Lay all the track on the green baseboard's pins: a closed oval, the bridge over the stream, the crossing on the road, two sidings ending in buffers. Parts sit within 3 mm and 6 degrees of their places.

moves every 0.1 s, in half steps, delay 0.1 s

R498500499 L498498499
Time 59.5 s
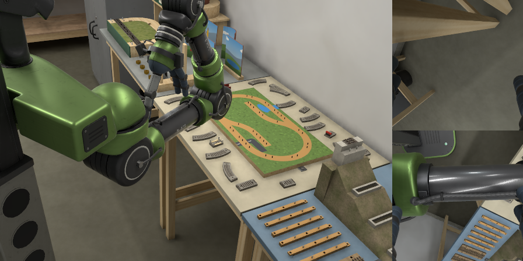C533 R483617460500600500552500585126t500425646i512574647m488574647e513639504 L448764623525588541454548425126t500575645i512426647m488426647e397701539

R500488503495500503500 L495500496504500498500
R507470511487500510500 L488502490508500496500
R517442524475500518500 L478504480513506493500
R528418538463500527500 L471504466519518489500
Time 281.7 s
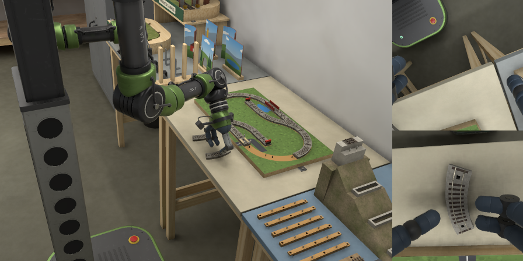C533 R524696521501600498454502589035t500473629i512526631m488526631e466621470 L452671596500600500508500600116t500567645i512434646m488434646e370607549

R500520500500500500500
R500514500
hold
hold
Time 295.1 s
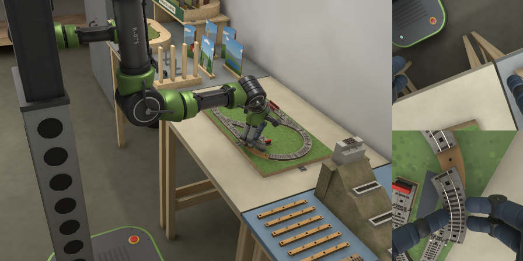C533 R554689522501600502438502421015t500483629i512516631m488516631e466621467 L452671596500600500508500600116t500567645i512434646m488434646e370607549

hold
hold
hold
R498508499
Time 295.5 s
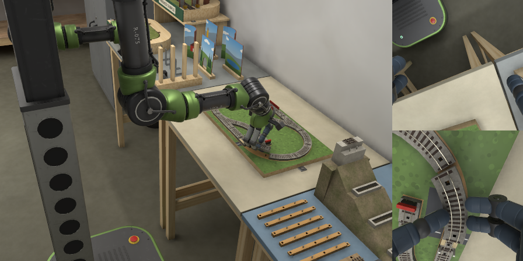C533 R557690520502600501433502426015t500483629i512516631m488516631e468621468 L452671596500600500508500600116t500567645i512434646m488434646e370607549

R498518499
R498522499502498501500
R498518499
R498514499
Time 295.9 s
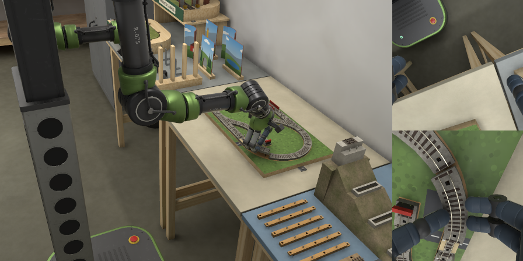C533 R557692520501600502433502425015t500483629i512516631m488516631e468621468 L452671596500600500508500600116t500567645i512434646m488434646e370607549

R498512499
R498510499
R498508499
R498508499
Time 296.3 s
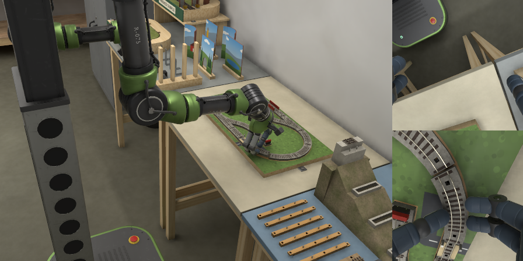C533 R556695520501600502434502425015t500483629i512516631m488516631e469621468 L452671596500600500508500600116t500567645i512434646m488434646e370607549

R498508499
hold
hold
hold
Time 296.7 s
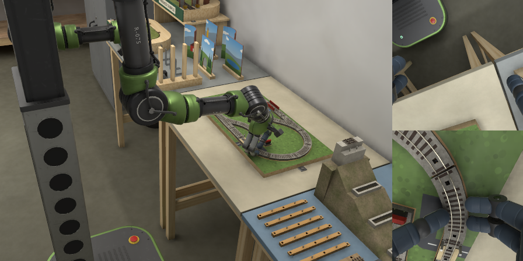C533 R556696520501600502434502425015t500483629i512516631m488516631e469621468 L452671596500600500508500600116t500567645i512434646m488434646e370607549

R498498499t500506497i500496498m500495499
R498496499t500502499i500499499m500498499
R498490499t500499500i500501500m500501500
R499482497t500497500i500502500m500502500
R498468499t500496500i500504500m500504500
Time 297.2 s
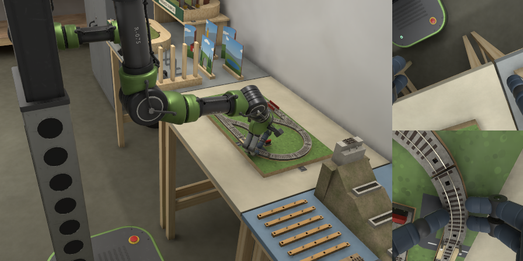C533 R556695520501600502434502425016t500483629i512516631m488516631e469621468 L452671596500600500508500600116t500567645i512434646m488434646e370607549

R497456496t500491500i500509500m500510500
R490446484500492500500t500492500i500509500
R479442466500482500500m500507499
R460442439498466499500t500497500
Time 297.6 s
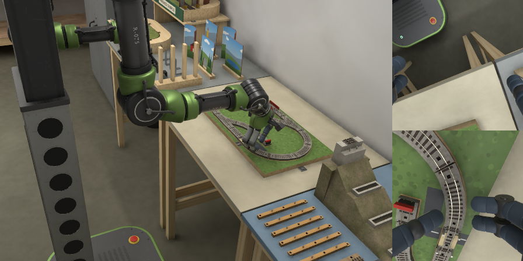C533 R556689520501600502434503425031t500475629i512523631m488523631e467621468 L452671596500600500508500600116t500567645i512434646m488434646e370607549

R446446419498454499500
R430452396498442499500
R422456381497434501500
R417462372497428501500
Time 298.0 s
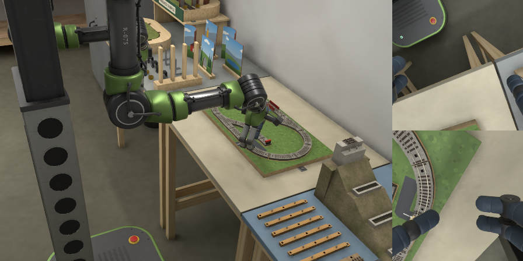C533 R548679507502600502455502411037t500472629i512526631m488527630e457621464 L452671596500600500508500600116t500567645i512434646m488434646e370607549

R418468375497426501500
R425476387497432501500
R434480402496442503500
R450486423496456503500
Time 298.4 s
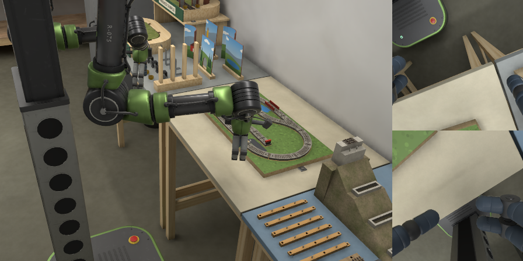C533 R534673485502600501496502400037t500472629i512527631m488527630e446619466 L452671596500600500508500600116t500567645i512434646m488434646e370607549

R464492445496470503500
R480496468498482504500
hold
R498500495
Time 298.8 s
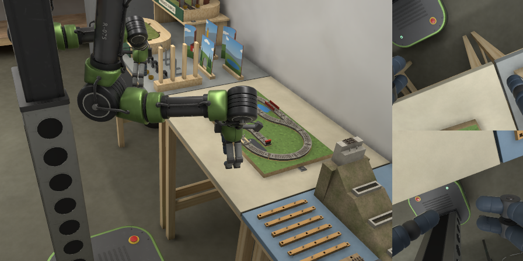C533 R527671475501600501517501401037t500472629i512527631m488527630e444619469 L452671596500600500508500600116t500567645i512434646m488434646e370607549

hold
hold
hold
hold
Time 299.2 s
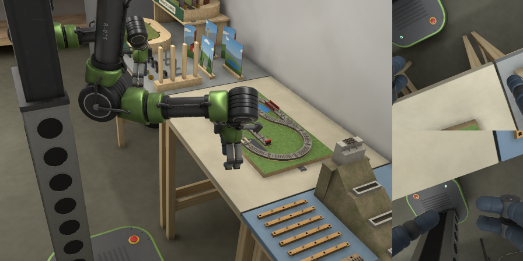C533 R526671474500600500518500402037t500472629i512527631m488527630e445619469 L452671596500600500508500600116t500567645i512434646m488434646e370607549

R500500500
hold
hold
R500500500
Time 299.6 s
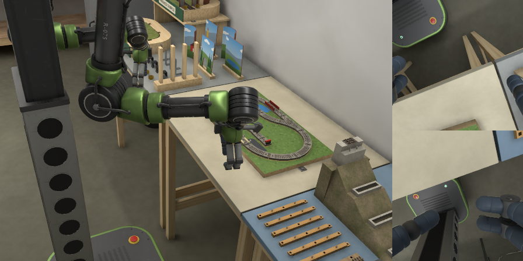C533 R527671474500600500518500402037t500472629i512527631m488527630e445619469 L452671596500600500508500600116t500567645i512434646m488434646e370607549

hold
hold
hold
hold
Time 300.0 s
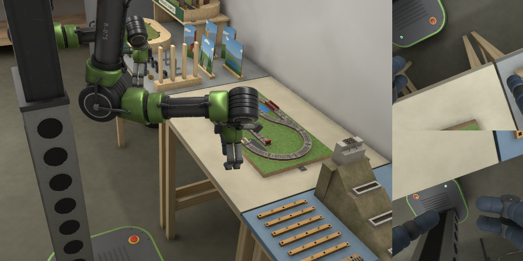C533 R527671474500600500518500402037t500472629i512527631m488527630e445619469 L452671596500600500508500600116t500567645i512434646m488434646e370607549

done
